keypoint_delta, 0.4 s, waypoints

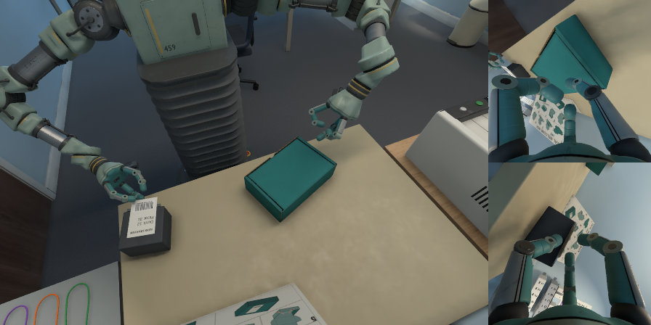R -368 624 348, 82 14 -55, 12 -99 -8, 29, tips 0 -22 147, 20 11 147, -20 11 147. L 193 567 494, -51 82 -27, 74 57 35, 9, tips 0 0 147, 16 -9 108, -17 -9 109. Base. Camera 704, -6 81 58, 100 7 0

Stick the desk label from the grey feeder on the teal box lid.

R504500482502484498498516501t500508500i493496500m507496500 L500500500503503501497498498i500500500m500500500 B500500500
